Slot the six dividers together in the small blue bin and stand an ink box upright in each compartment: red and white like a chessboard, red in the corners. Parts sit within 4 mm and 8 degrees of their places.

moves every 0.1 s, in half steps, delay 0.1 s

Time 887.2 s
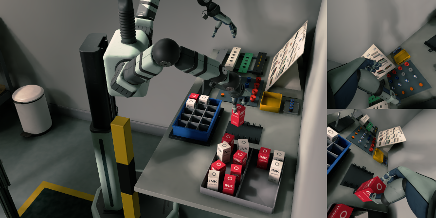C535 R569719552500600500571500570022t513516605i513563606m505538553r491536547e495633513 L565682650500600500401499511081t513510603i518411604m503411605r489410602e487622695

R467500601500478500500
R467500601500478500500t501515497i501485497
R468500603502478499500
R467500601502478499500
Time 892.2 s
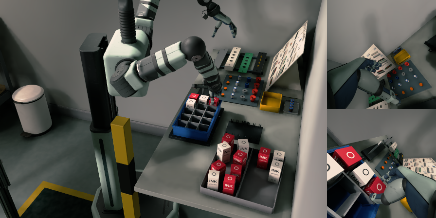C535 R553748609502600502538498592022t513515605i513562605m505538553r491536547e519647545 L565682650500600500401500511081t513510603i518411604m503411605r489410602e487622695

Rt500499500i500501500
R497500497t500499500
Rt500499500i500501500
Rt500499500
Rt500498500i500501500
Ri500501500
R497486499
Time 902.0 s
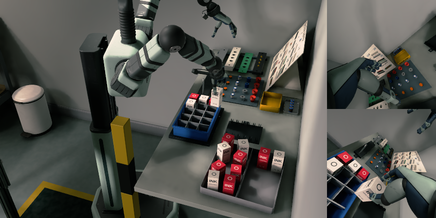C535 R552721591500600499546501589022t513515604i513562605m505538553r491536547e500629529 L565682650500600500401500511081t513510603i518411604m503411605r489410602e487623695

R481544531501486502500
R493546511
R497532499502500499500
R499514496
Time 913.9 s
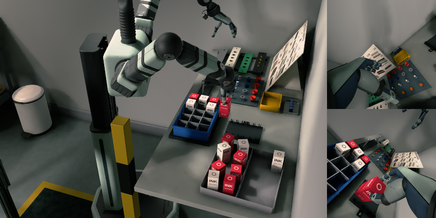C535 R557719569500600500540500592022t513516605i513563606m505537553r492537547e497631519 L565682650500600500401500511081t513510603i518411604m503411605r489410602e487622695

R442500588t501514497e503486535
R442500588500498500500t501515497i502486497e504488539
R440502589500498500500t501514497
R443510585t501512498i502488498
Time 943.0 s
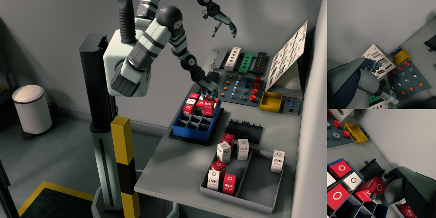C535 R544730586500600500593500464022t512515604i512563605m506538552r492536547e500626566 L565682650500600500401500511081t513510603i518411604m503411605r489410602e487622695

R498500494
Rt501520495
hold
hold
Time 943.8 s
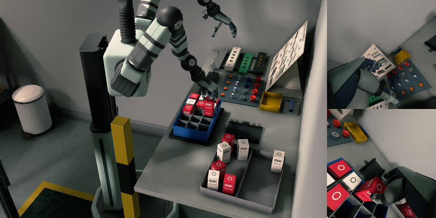C535 R544731586500600500593500463022t512516604i513563605m506538552r492536547e500626566 L565682650500600500401500511081t513510603i518411604m503411605r489410602e487622695

R497510499t503518496i501483496
R497510499t502517496i501484496
R497510499t502515497i502485497
R497506497
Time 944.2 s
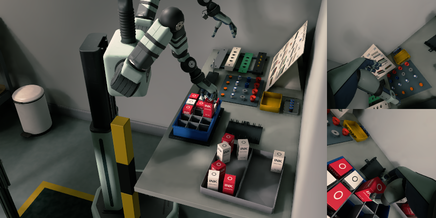C535 R544733586500600500592500461022t513516604i512563605m506538552r492536547e501628568 L565682650500600500401500511081t513510603i518411604m503411605r489410602e487622695

hold
hold
R497516499t501516497e522520497
R498532501e540538493
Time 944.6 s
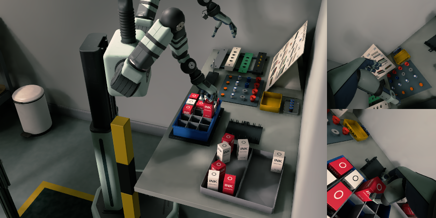C535 R544734585500600500592500461022t514516604i513563605m506538552r492536547e502628568 L565682650500600500401500511081t513510603i518411604m503411605r489410602e487622695

R500540500502500499500e546546494
R501542497e542546495
R499534496e530538501
R497524497e518526505
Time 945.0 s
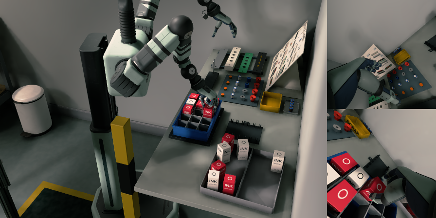C535 R544743586500600500592501461022t513516604i513563605m506538552r492536547e511637567 L566682650500600500401500511081t513510603i518411604m503411605r489410602e487622695

R497516499e515522501
R497516499e515522500
R497510499e510516499
Re504508499
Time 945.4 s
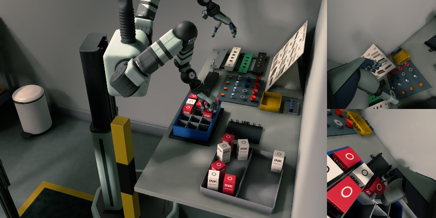C535 R544748586500600500592500461022t513516604i513563605m506538552r492536547e514642567 L565682650500600500401500511081t513510603i518411604m503411605r489410602e487622695

hold
hold
Rt501512498i501488498
Rt500504500i500496500
Rt500499500i500501500
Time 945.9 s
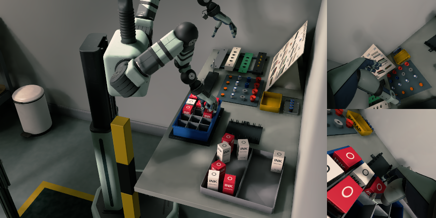C535 R544748586500600500592500461024t513515605i513564606m506538552r492536547e515642567 L565682650500600500401500511081t513510603i518411604m503411605r489410602e487623695

hold
Rt500499500i500501500
Rt500499500
Rt500498500i500501500
Ri500501500
R497496499
R499476498m500499502r500499502
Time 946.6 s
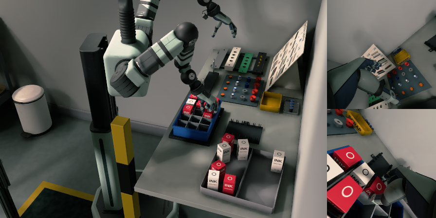C535 R544748585500600500592500461027t513513605i513566606m506538552r492536547e515642567 L565682650500600500401500511081t513510603i518411604m503411605r489410602e487623694

R501456497m500499505r500499504
R508448487t499500500m500499507r500499505
R521450472m500499506r500499505
R538468448t499501500m500500505r500499504
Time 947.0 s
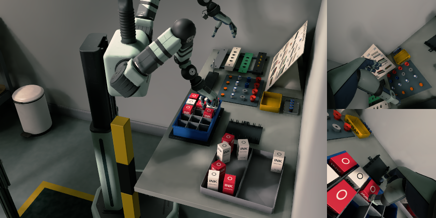C535 R545741585500600500592500461027t513512605i513566606m506537557r492535550e511637563 L565682650500600500401500511081t513510603i518411604m503411605r489410602e487623695

R555486428r500499504
R564498418500498500500
R565500416m500500501
R564498417499498498500
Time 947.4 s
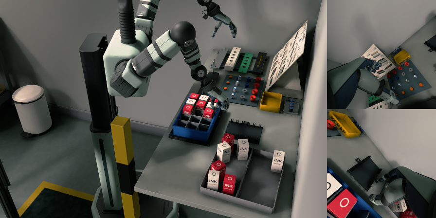C535 R556737571500600500592501462026t513513605i513566606m506537561r492534555e511635548 L565682650500600500401500511081t513510603i518411604m503411605r489410602e487623694

R562498417
R562498417500498500500
R564498417500498500500
R564498418
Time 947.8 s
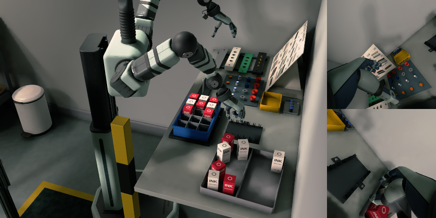C535 R570737553500600500593500463026t513513605i513566606m506536562r492534555e511638533 L565682650500600500401500511081t513510603i518411604m503411605r489410602e487623695

R564500418
R564500418502498499500
R564498417
R562498417499498498500
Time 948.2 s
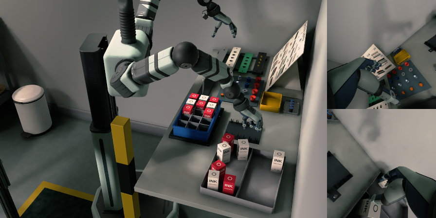C535 R584737535500600500593501464026t513513605i513566606m506536562r492534555e511643524 L565682650500600500401500511081t513510603i518411604m503411605r489410602e487623695

R562500419499498498500
R562502424
R557504429
R538514450
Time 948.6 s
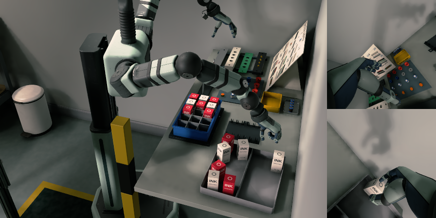C535 R597737517500600500594500466026t513513605i513566606m506536562r492534555e514651520 L565682650500600500401500511081t513510603i518411604m503411605r489410602e487623695

R520522470
R507516489
hold
R498498501
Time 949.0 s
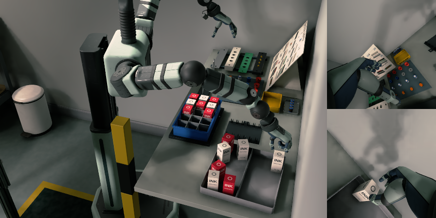C535 R603741509500600500594500466026t513513605i513566606m506536562r492534555e517658520 L566682650500600500401500511081t513510603i518411604m503411605r489410602e487623695

hold
R497502499t500499500i500501500
R497512497t500497500i500503500
R498524494
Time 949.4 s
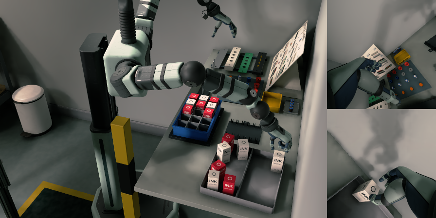C535 R604741509500600500594500466026t513513605i513566606m506536562r492534555e517659520 L565682650500600500401500511081t513510603i518411604m503411605r489410602e487623695

R499532496
R497528499
R496516501
hold
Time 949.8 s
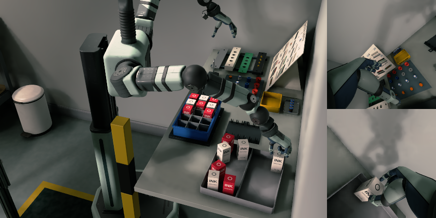C535 R604747508500600500594500466030t512510605i513569606m506536562r492534555e519662520 L565682650500600500401500511081t513510603i518411604m503411605r489410602e487623695

hold
hold
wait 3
R497498503
hold
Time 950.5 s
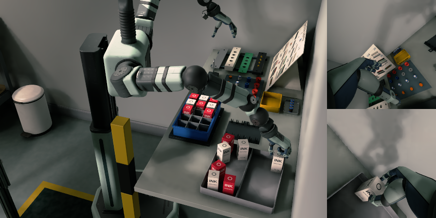C535 R604748508500600500594500466030t512510605i513569606m506536562r492534555e519663520 L565682650500600500401500511081t513510603i518411604m503411605r489410602e487623695

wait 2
Rt500504500i500497500
Rt500505500i500495500
Rt500505500
Rt500505500i500495500
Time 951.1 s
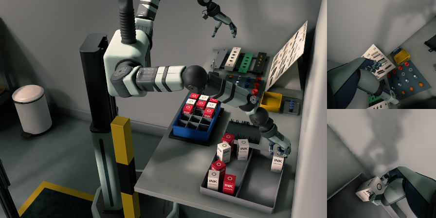C535 R604748508500600500594500466025t512513605i513566606m506536562r492534555e519663520 L565682650500600500401500511081t513510603i518411604m503411605r489410602e487623695

Rt501507499i501492499
Rt502523494i503476493m500500498r500500498
Rt504536486i505464485m500500497
Rt503534487i504466486r500500497
Rt503532489i504468488m500500497
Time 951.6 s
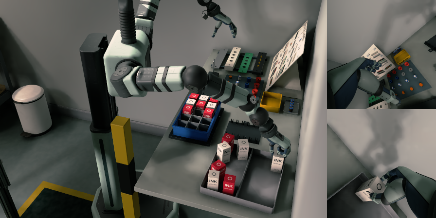C535 R604748508500600500594500466020t513517604i513563605m506536560r492534554e519663520 L565682650500600500401500511081t513510603i518411604m503411605r489410602e487623695

Rt502528491i503471490m500500497r500500498
Rt502523494i501476493r500500498
Rt502517496i501482496m500500497r500500498
Rt502513497i500486497r500500498
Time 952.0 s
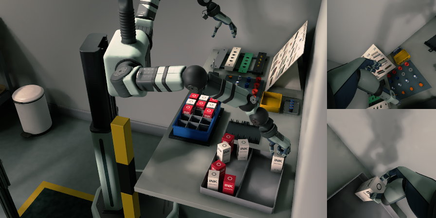C535 R604748509500600500594500466021t512517605i514563605m506536557r492534551e519663520 L565682650500600500401500511081t513510603i518411604m503411605r489410602e487623695

Rt502509498i501489498m500500498r500500498
R498486501t501507499i501492499m500501498r500500498
R498464501t501509499i501490499r500501498
R496438501t500514497i501486497e488472495
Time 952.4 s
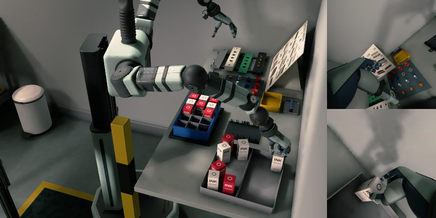C535 R604746508500600500594500466022t513515604i513563605m506537554r492534549e519662520 L566682650500600500401500511081t513510603i518411604m503411605r489410602e487623695

R496414499t501520495i502481495
R494398502t501519496i502482496r500501499
R491394505500498500500t501518496
R480414521500488500500i502483496m500500499
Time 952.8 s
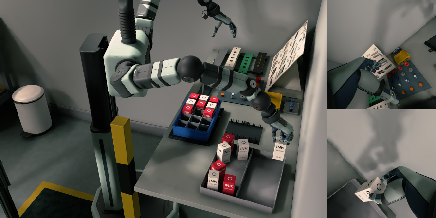C535 R603728509501600500594499466022t513516604i513563605m506537553r492535547e515653519 L565682650500600500401500511081t513510603i518411604m503411605r489410602e487623695

R458446545500474500500t501517496i502484496
R442476561500466500500t501516497
R435492565500464500500i502485497
R435498565500462500500
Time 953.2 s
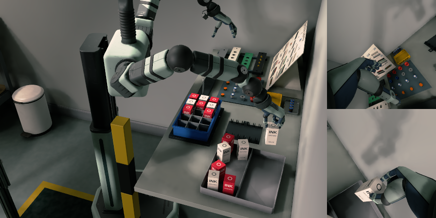C535 R596718517501600500598499481022t513516604i513563605m506537553r492536547e506641517 L565682650499600500401499511081t513510603i518411604m503411605r489410602e487623695

R438498568500462500500t501517496i501484496
R440500568500464500500
R438500568501462502500
R435500567501462502500
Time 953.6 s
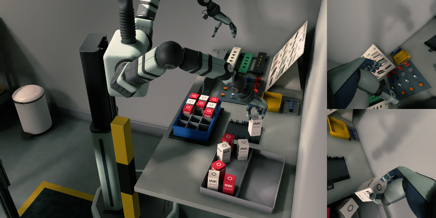C535 R581719534501600500599499512022t513516604i512563605m506537553r492536547e498636513 L565682650500600500401499511081t513510603i518411604m503411605r489410602e487623695

R435498567500462500500t501516497i503485497
R437498566500464500500e482494491
R437500566501464502500
R437500566501462502500
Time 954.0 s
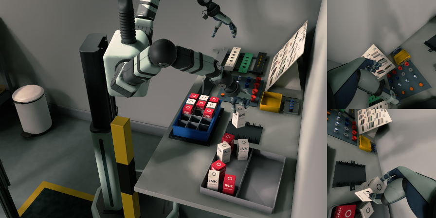C535 R570719547501600500593499536022t513516604i513563605m506537553r492536547e492633511 L565682650500600500401500511081t513510603i518411604m503411605r489410602e487623695

R436500569500462500500t501517496i502483496
R436500569500462500500t501518496
R437500566500462500500
R437500566501464502500t501519496i501482496
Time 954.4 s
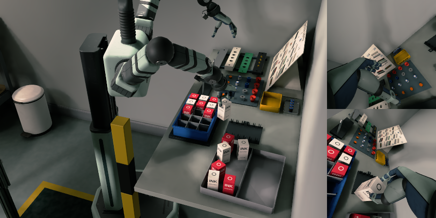C535 R555719563501600500577500564022t513516604i514563605m506537553r492536547e490631511 L565682650500600500401500511081t513510603i518411604m503411605r489410602e487623695

R437500566501464502500
R437500566500462500500
R437500566500462500500
R437506566501464502500t501516496i502483496
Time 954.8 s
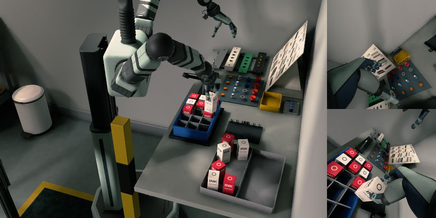C535 R542719578501600500557500582022t513516604i512563605m506537553r492536547e490629515 L565682650500600500401500511081t513510603i518411604m503411605r489410602e487623695

R440516563501466502500t501515497i502484497
R454530546500474500500t501514497i502485497
R476544524500486500500
R494542506i502486497
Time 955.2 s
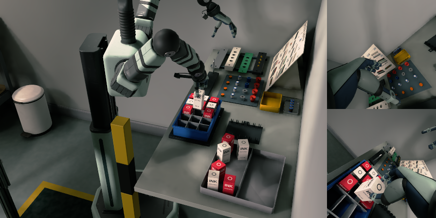C535 R532723589500600500539500592022t513516604i512563605m506537553r492536547e495629521 L565682650500600500401500511081t513510603i518411604m503411605r489410602e487623695

R497530499e526524496
R497514497502500499500i502485497e515516493
Rt501515497e505506496
Ri502484497
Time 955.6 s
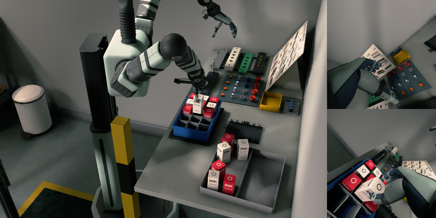C535 R532730590500600500537500593022t513516604i513563605m506537553r492536547e501633521 L566682650499600500401499511081t513510603i518411604m503411605r489410602e487622695

Rt501516497
hold
R500504500t501515497
R499514498503500501500
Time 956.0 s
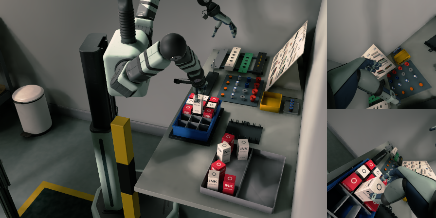C535 R532730590500600500537500593022t513516604i513563606m506537553r492536547e501633521 L565682650500600500401500511081t513510603i518411604m503411605r489410602e487622695

R499524496
R498530494504500499500t500514497i501486497
R498538494503500497500
R496544495506500498500
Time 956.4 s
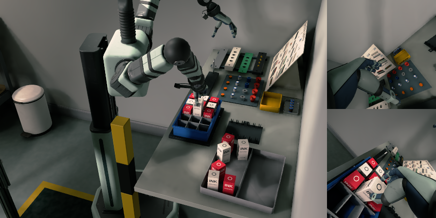C535 R532736589500600502537498593022t512516604i513563606m506537553r492536547e504637520 L565682650500600500401500511081t513510603i518411604m503411605r489410602e487622695

R497542497506500498500t501514497
R497534497
R497524499
R496520501
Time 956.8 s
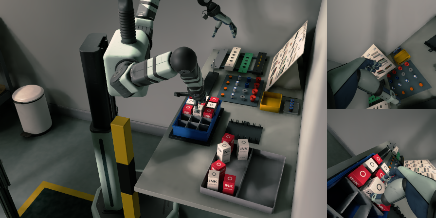C535 R532745589501600505537495593022t512516604i513563606m506537553r492536547e509644519 L566682650500600500401500511081t513510603i518411604m503411605r489410602e487622695

R496514501502500499500
R497506499
hold
hold
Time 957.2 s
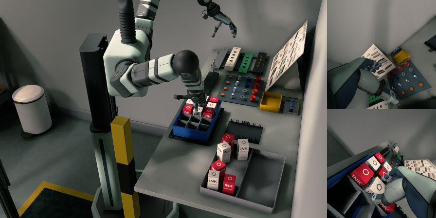C535 R532747589501600505537494593022t512516604i513563606m506537553r492536547e511647519 L565682650500600500401500511081t513510603i518411604m503411605r489410602e487622695

hold
Rt501508499i501492499
Rt501500500i500499500
Rt500499500i500501500
hold
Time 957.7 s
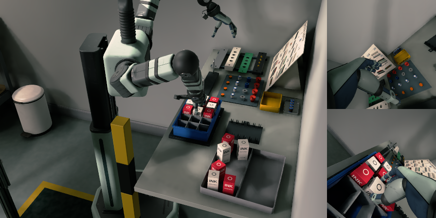C535 R532747589501600506537494593023t512515604i513563606m506537553r492536547e511647519 L565682650500600500401500511081t513510603i518411604m503411605r489410602e487622695

Rt499500500i500501500
Rt500499500i500501500
Rt500498500i500502500
hold
Rt500499500i500501500m500500502r500500501
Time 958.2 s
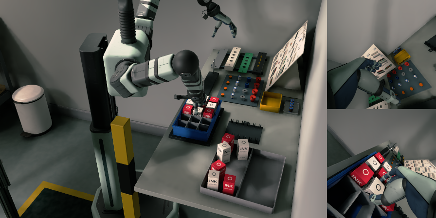C535 R532747589501600506537494593027t512512605i512566606m506537553r492536547e511647519 L565682650500600500401500511081t513510603i518411604m503411605r489410602e487622695

Rm500499505r500499504
R498488501i500499500m500500506
R497468499m500500505r500499505
R503452491t501501500m500500505r500499505
R514450477498496501500
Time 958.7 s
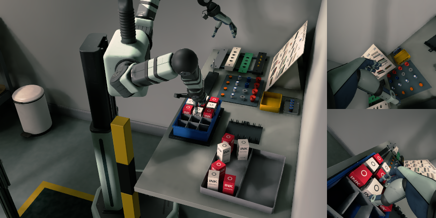C535 R532744589501600506537494593027t512512605i512566606m506537558r492535551e509645518 L566682650499600500401499511081t513510603i518411604m503411605r489410602e487622695

R528462455498492501500m500500503
R544480433498488501500
R554494420498486501500
R558500414498486501500
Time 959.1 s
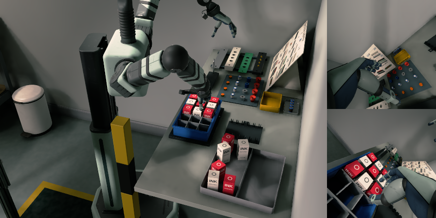C535 R537736580501600505532495595026t513513605i512566606m506537562r492534555e502640513 L565682650500600500401500511081t513510603i518411604m503411605r489410602e487623695

R558500414497486499500
R557500416497486499500
R556500419498486501500
R555498417498486501500
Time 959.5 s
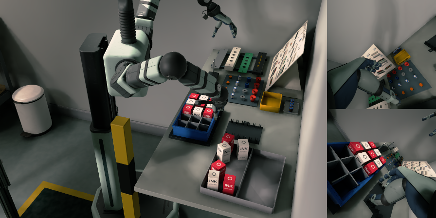C535 R550737561501600503521497598026t513513605i512566606m506537562r492534555e500644508 L565682650500600500401500511081t513510603i518411604m503411605r489410602e487622695

R557500416497486499500
R559500416497486499500
R556502419496486501500
R553502422498486501500
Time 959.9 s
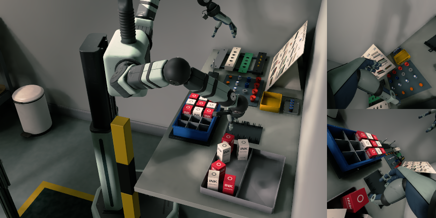C535 R563737543500600502510498599026t513513605i512566606m506537562r492534555e504649507 L565682650500600500401500511081t513510603i518411604m503411605r489410602e487622695

R541510438497490499500
R525520460497494499500
R511520482
R503510495500498500500
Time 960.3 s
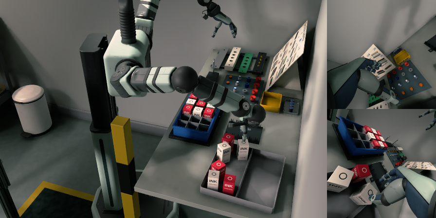C535 R572739529500600500502500600026t513513605i512566606m506537562r492534555e510658508 L566682650500600500401500511081t513510603i518411604m503411605r489410602e487622695

hold
hold
hold
R500514500t500497500i500503500
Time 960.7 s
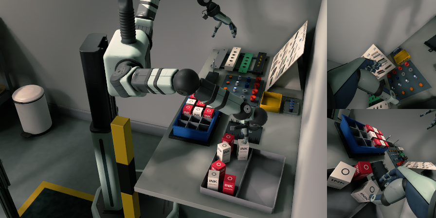C535 R572741528500600500501500600026t513513605i512566606m506537562r492534555e511659509 L565682650500600500401500511081t513510603i518411604m503411605r489410602e487622695

R499528498
R498534501
R498530501
R498518501
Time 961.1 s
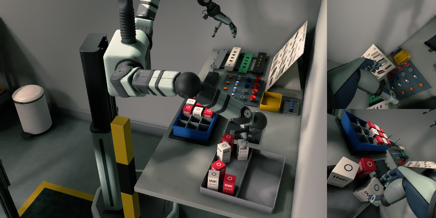C535 R572747528500600500501500600030t513510605i512568606m506537562r492534555e512663509 L565682650500600500401500511081t513510603i518411604m503411605r489410602e487622695

hold
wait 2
Rt500502500i500499500
Rt500506500i500495500
hold
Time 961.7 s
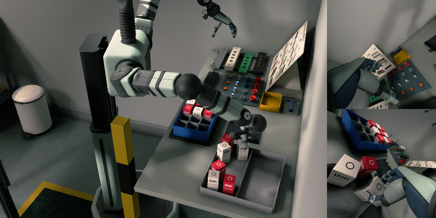C535 R572748528500600500501500600030t513510605i512568606m506537562r492534555e513664509 L565682650500600500401500511081t513510603i518411604m503411605r489410602e487622695

Rt500505500i500495500
Rt500506499i501493499
Rt502522495i503477494m500500498r500500499
Rt503535487i505465486m500500497r500500497
